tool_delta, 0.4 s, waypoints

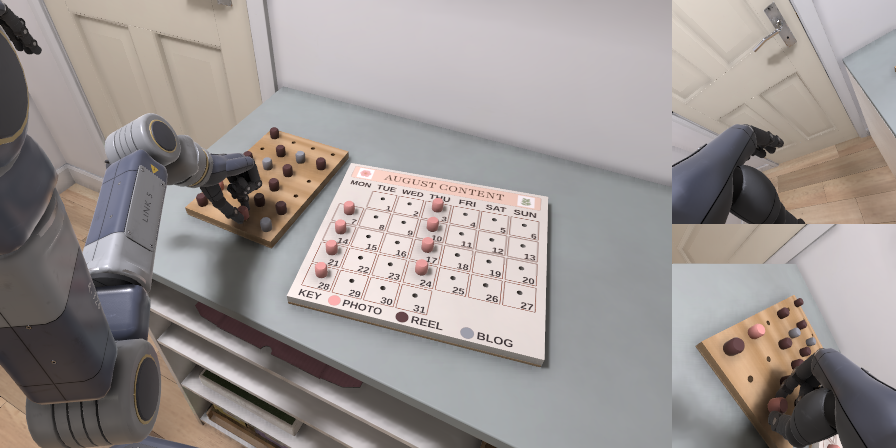R -177 552 595, 29 96 -8, 27 0 96, 5, tips 15 32 124, 17 60 126, 7 43 69, -9 40 61, -21 40 55. L -541 347 735, 0 100 0, -23 0 -97, 96, tips 15 12 123, 21 -106 124, 4 -106 125, -13 -107 122, -28 -104 102. Base. Camera 1353, -2 70 71, 100 3 0

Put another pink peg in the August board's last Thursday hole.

R476496473500500499495t502517495i502482494m500500496r499501496l500501497 L500500500 B500500500
